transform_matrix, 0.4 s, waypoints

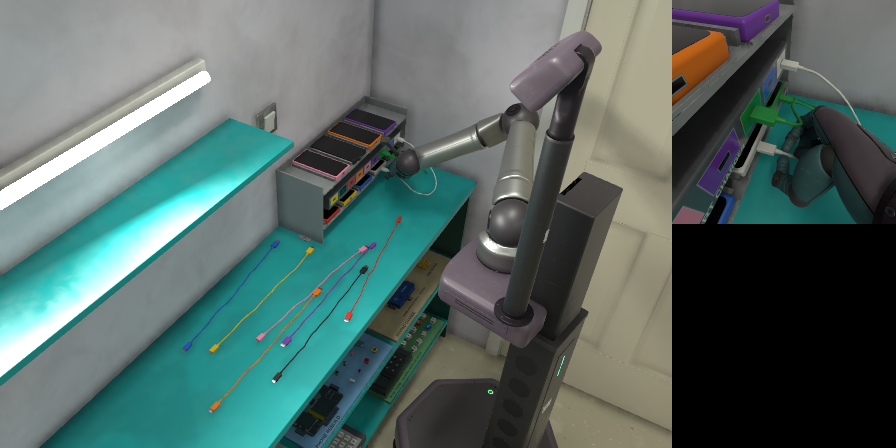R 634 -262 854, 54 8 -84, 15 -99 0, 0, tips 18 36 106, 19 56 107, 7 43 74, -10 40 66, -22 40 59. Base. Camera -466 1209 2165, 52 -57 -64, -73 -68 1
matrix: 0.827 0.154 0.540 0.634 0.128 -0.988 0.084 -0.262 0.547 0.000 -0.837 0.854; gripper: 0.000; thumb: 0.018 0.036 0.106; index: 0.019 0.056 0.107; middle: 0.007 0.043 0.074; ring: -0.010 0.040 0.066; little: -0.022 0.040 0.059
base: 0.000 0.000 0.000

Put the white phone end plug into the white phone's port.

matrix: 0.828 0.153 0.540 0.639 0.128 -0.988 0.083 -0.260 0.546 0.000 -0.838 0.855; thumb: 0.018 0.037 0.106; index: 0.019 0.057 0.108; middle: 0.007 0.043 0.075; ring: -0.010 0.040 0.067; little: -0.021 0.039 0.060
